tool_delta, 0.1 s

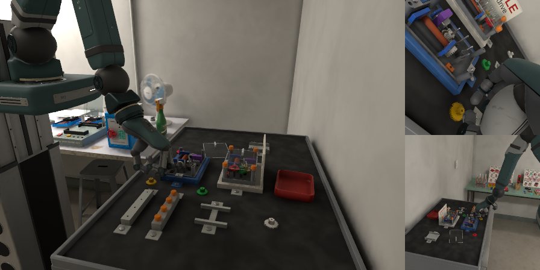R -119 295 536, -13 98 -18, 95 7 -30, 4, tips 17 33 106, 18 61 108, 6 43 74. Base. Camera 315, 0 33 94, 100 -1 0

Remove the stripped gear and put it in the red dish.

R499501473499509512499t500500500i500500500m500500501 B500500500
